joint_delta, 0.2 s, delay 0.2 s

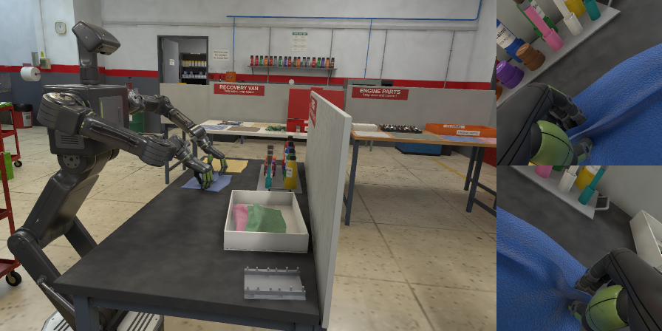R joints 67 -10 -99 88 -155 91 -74, 411 174 16, 10 9 -99, 100 -3 9, 1, tips 15 41 123, 19 58 126, 4 56 125, -12 50 122, -27 52 110. L joints 28 85 -55 116 46 -34 51, 419 374 18, 4 -10 -99, -100 3 -4, 16, tips 15 -35 122, 21 -64 124, 4 -68 125, -13 -64 122, -28 -66 109. Torso joints 437. Base. Camera 765 -1188 481, -12 96 -25, 99 13 4

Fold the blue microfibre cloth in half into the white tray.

R496500496496501497500499t503526488i501480492m501492497r500500500l500500500 L499503500503500501501490t500493498i500506499m500504499r500503500l500503500 B500500500
